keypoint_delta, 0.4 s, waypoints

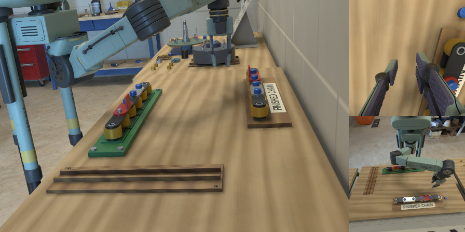R 135 282 1321, -1 100 0, 100 1 -2, 32. Base. Camera 380, -3 33 94, 100 9 0

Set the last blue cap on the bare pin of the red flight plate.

R614528583504500508503499495
